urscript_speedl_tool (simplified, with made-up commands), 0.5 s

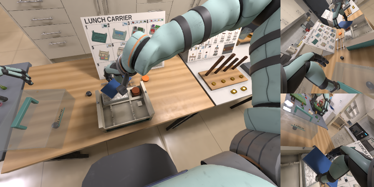R -72 331 236, 0 100 0, -82 0 58, 51, tips 12 6 105, 18 69 106, 3 70 105. L -367 297 175, 0 100 0, -52 0 -85, 61, tips 13 -3 104, 18 -76 105, 3 -76 106. Base. Camera 510, 5 86 51, 100 -6 0

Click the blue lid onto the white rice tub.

right: speedl(in_tool([0.015, 0.024, 0.050, 0.01, 0.00, 0.72]), a=5)
right: rq_move(141)
right: set_thumb([0.000, 0.000, 0.000])
right: set_index([0.000, 0.000, 0.000])
right: set_middle([0.000, 0.000, 0.000])
left: speedl(in_tool([0.000, 0.000, 0.000, 0.00, 0.00, 0.00]), a=5)
left: rq_move(64)
left: set_thumb([0.000, 0.000, 0.000])
left: set_index([0.000, 0.000, 0.000])
left: set_middle([0.000, 0.000, 0.000])
set_base([0.000, 0.000, 0.000])
